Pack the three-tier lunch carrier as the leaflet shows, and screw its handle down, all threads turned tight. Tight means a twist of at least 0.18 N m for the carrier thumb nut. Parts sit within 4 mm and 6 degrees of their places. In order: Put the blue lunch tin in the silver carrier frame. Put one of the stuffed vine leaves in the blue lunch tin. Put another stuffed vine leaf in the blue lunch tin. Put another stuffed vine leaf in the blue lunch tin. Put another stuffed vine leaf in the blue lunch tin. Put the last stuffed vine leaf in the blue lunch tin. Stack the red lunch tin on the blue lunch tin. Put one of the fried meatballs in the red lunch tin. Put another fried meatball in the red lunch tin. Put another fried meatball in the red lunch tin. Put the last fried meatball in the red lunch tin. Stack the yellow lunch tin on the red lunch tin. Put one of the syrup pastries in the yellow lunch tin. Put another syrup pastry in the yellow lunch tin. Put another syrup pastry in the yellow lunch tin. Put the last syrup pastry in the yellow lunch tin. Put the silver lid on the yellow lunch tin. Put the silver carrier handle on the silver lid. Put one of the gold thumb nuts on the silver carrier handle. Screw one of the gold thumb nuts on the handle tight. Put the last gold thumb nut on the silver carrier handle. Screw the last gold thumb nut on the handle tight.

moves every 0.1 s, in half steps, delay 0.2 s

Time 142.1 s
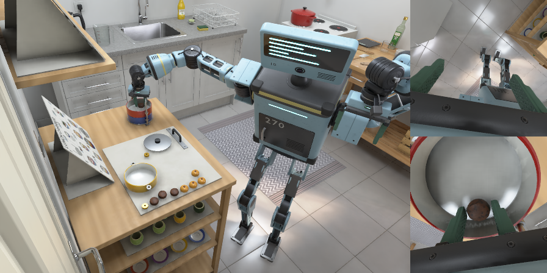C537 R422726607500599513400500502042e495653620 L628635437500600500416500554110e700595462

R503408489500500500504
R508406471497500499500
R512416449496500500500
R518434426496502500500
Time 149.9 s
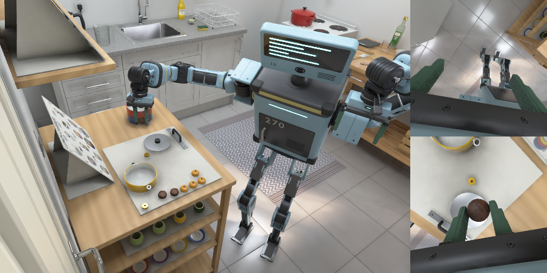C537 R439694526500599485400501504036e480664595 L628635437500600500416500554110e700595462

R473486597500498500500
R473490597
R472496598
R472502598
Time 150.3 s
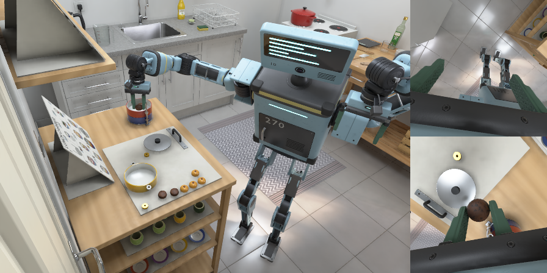C537 R432690547500599485400500503036e486657607 L628635437500600500416500554110e700595462

R473508597
R474520594e516492523
R474532590
R477550577
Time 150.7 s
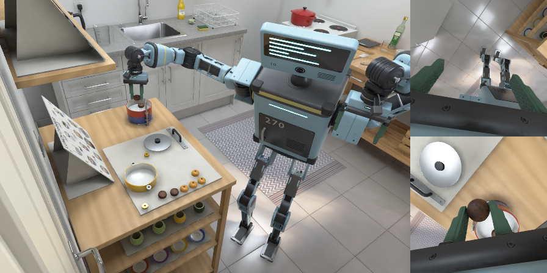C537 R426691569500599485400500503036e491652616 L628635437500600500416500554110e700595462

R483570558502498499500
R489570539
R494558519501500502500
R498536505
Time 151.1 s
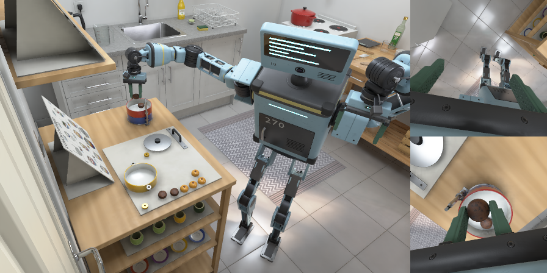C537 R421702586500599485400501502036e494652619 L628635437500600500416500554110e700595462

R500516500
hold
hold
hold
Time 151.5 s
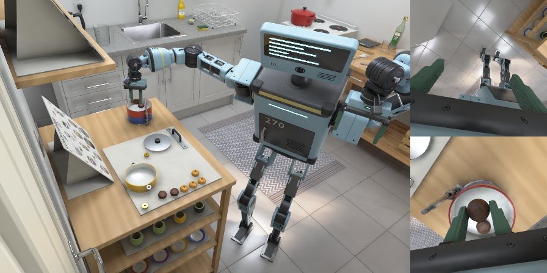C537 R420710588500599486400500502036e494652619 L628635437500600500416500554110e700595462

R502518499
R502538499
R500558500498500501500
R499566498
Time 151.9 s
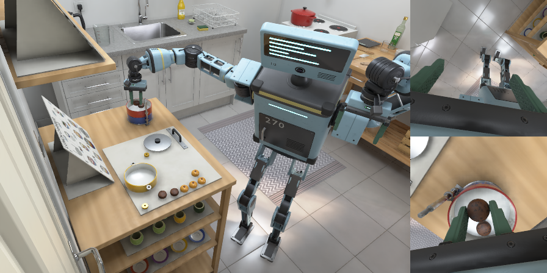C537 R420713588500599486400500502036e494652619 L628635437500600500416500554110e700595462

R499554498
R500536500
R501518502
R500504500500500500500
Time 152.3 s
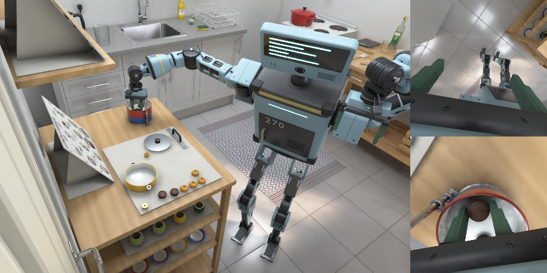C537 R420725588499599485400500502036e493654618 L628635437500600500416500554110e700595462

hold
hold
R500500500500500500506
hold
hold
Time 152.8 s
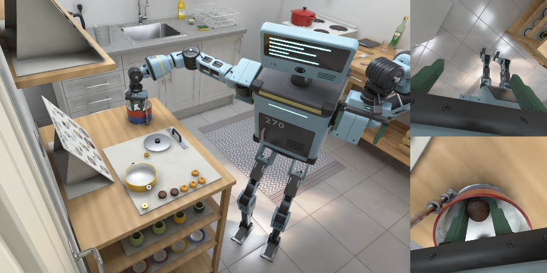C537 R420727588499599485400500502036e493654618 L628635437500600500416500554110e700595462

hold
R500496500
R500480500
R500458500
R500434500
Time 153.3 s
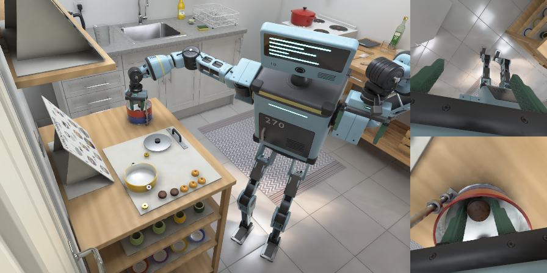C537 R420727588499599485400500502042e493654618 L628635437500600500416500554110e700595462

R500416500500500500504e509496509
R501406497
R503404492500504500500
R511422465502512499500
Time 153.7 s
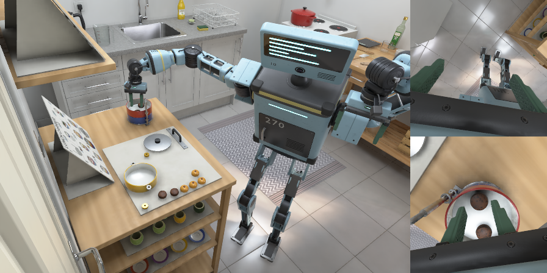C537 R420713588499599485400500502042e494652619 L628635437500600500416500554110e700595462

R523446434504522498500
R529470413504526498500
R532488405504528498500
R532498405505528497500
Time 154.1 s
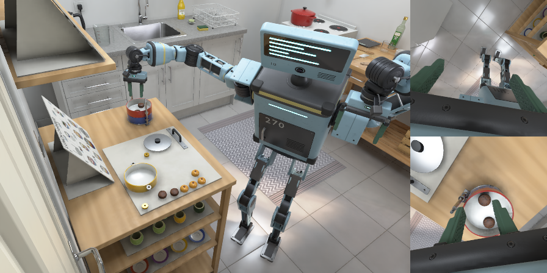C537 R423696580498599486401500512046e494651619 L628635437500600500416500554110e700595462

R533504407505530497500
R532508405504532498500
R534510404504532498500
R534512404505534497500
